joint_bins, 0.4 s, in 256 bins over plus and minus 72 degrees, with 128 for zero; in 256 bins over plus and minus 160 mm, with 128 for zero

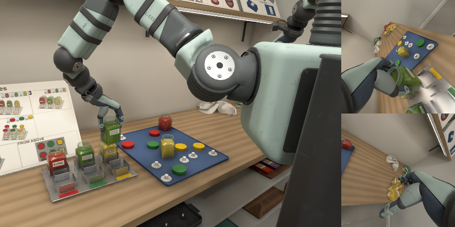R joints 153 25 62 115 66 -15 -3, 462 -103 396, 0 0 -100, 100 0 0, 81, tips 13 -10 103, 18 89 104, 3 90 105, -11 90 102. L joints 150 40 -64 105 -55 -35 -91, 303 475 172, 0 0 -100, -64 77 0, 48, tips 13 -9 105, 17 -69 106, 3 -69 105, -11 -70 102. Torso joints 770. Base. Camera -428 333 485, 94 -6 -33, -4 -100 7

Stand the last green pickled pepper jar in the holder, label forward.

128 128 128 128 128 128 128 255 128 128 128 128 128 128 128 128 128 128 128 128 126 145 121 109 122 114 117 105 127 128 128 128 128 128 128 128 128 128 128 128 128 128 128 128
